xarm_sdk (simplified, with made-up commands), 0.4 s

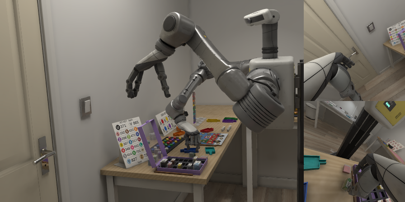R 452 -155 64, 0 0 -100, -90 45 0, 24, tips 14 23 134, 17 79 135, 7 47 80, -11 44 71. L 394 515 455, 0 0 -100, -100 0 0, 104, tips 9 10 133, 25 -112 135, 7 -113 135, -11 -113 131. Base. Camera -41 1554 609, 38 -91 -16, -93 -37 -6
right.set_servo_cartesian([451.7, -154.7, 63.6, 179.8, 0.0, -116.4])
right.set_gripper_position(193)
right.move_thumb(14.1, 23.2, 133.7)
right.move_index(16.6, 79.0, 135.4)
right.move_middle(6.9, 46.9, 80.2)
right.move_ring(-10.6, 43.5, 71.3)
left.set_servo_cartesian([393.6, 515.0, 455.0, 179.9, -0.1, -90.0])
left.set_gripper_position(850)
left.move_thumb(8.8, 9.9, 133.1)
left.move_index(24.9, -112.4, 134.9)
left.move_middle(6.5, -112.6, 135.3)
left.move_ring(-11.4, -113.3, 131.3)
base.move(0.0, 0.0, 0.0)

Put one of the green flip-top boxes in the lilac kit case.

right.set_servo_cartesian([454.6, -155.0, 51.0, 179.8, -0.1, -117.0])
right.set_gripper_position(232)
right.move_thumb(13.1, 19.2, 133.8)
right.move_index(15.6, 82.0, 135.4)
right.move_middle(6.9, 46.9, 80.4)
right.move_ring(-10.6, 43.5, 71.5)
left.set_servo_cartesian([393.7, 515.0, 455.0, 179.9, -0.1, -90.0])
base.move(-0.1, 0.2, 0.0)
